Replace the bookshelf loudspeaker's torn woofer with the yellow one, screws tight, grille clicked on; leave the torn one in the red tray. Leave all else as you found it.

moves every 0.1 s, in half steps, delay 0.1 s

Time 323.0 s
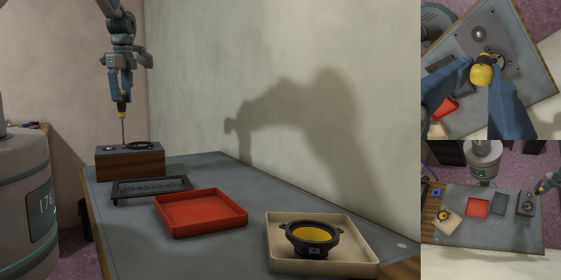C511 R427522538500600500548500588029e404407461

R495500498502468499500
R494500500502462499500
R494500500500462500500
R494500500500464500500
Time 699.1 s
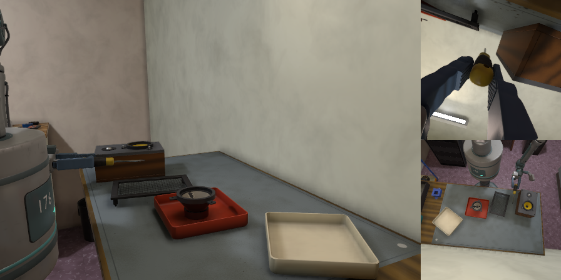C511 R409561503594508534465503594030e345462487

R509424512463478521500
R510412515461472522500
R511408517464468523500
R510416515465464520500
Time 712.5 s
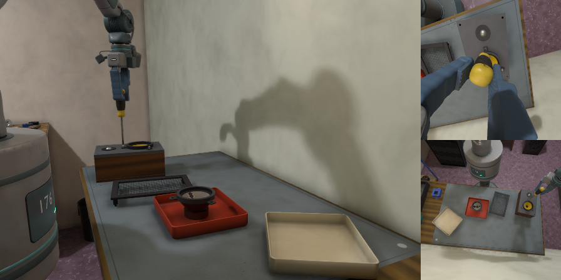C511 R424521540500600500505500600030e403407461

R477496496503386501500
R479496491500386500500
R480498487500386500500
R483498483498386501500
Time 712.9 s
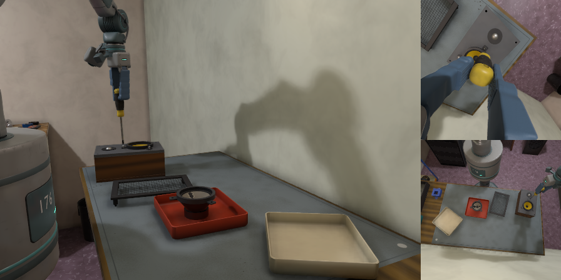C511 R420520540500600501427499568030e401406461

R486498480500384500500
R491498478500384500500
R495496476500386500500
R499496477500386500500
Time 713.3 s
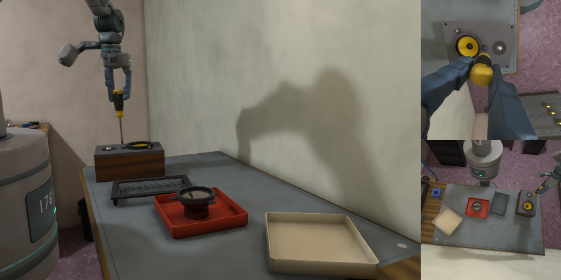C511 R417521536499600501401500487030e399404458

R505496479500386500500
R509498479499384498500
R512498482499384498500
R516498485501386497500
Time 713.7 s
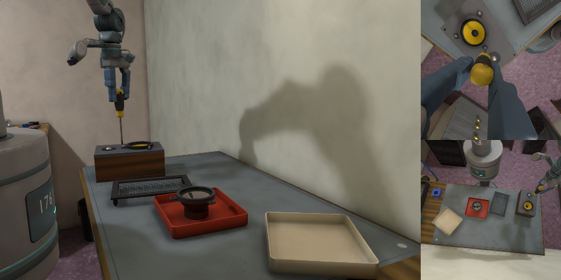C511 R419521532499600500447500415030e400402456

R515498488501394497500
R508504493499442498500
R499508496499490498500
R497506499502506499500
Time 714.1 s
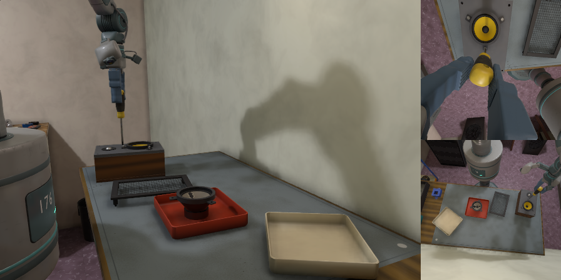C511 R421521530500600500502500400030e401402455

hold
hold
hold
R488500503498550501500
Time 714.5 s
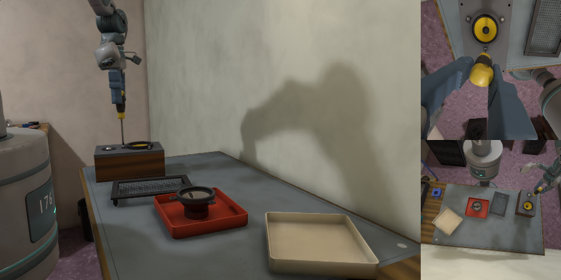C511 R422522530500600501500501400030e401402455

R481502507498598501500
R481502512498614501500
R484502515500614500500
R489502515501614502500
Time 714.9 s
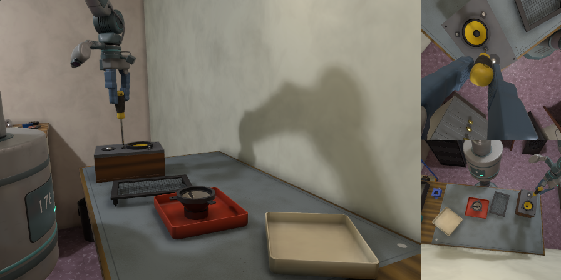C511 R419522533501600499437500422030e400403457

R493502516503614501500
R498502516503616501500
R502502516503616501500
R506502515502614499500
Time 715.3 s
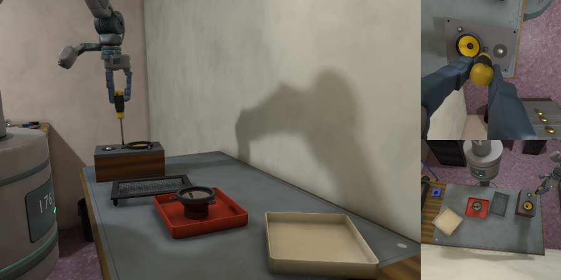C511 R418522536501600499401500487030e400405460

R510502513502614499500
R513502510504616499500
R515502505504616499500
R518502502501616497500
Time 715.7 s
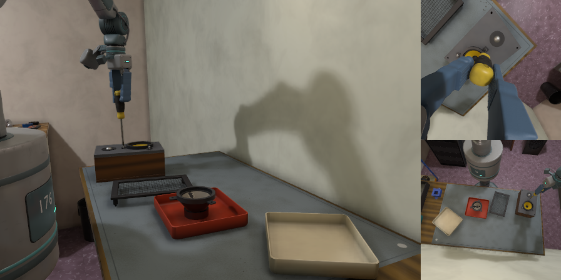C511 R420522540499600499433500575030e401407462

R518502497501616497500
R517502493499616498500
R515502490499614498500
R514502486499614496500
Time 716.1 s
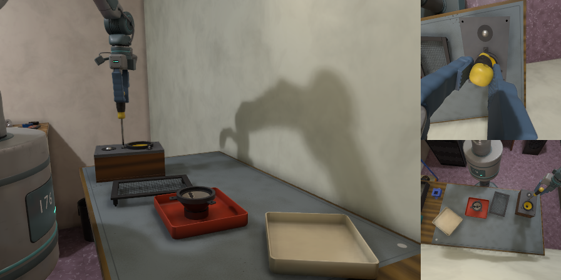C511 R425522540499600500514500599030e403408462

R510502481499616496500
R508502477497616499500
R506502476497616499500
R499502477496614500500
